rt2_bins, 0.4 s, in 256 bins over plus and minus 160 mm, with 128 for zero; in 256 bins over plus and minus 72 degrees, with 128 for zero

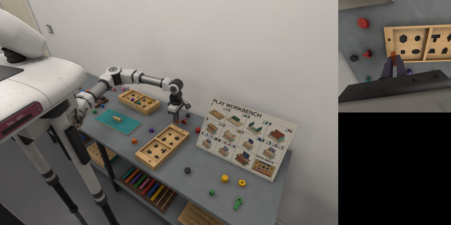R 613 -381 946, 0 0 -100, -99 14 0, 11. Base. Camera -196 -659 1651, 74 29 -61, 35 -94 -3

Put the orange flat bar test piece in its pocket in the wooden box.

0 163 201 124 128 128 124 240 128 128 128
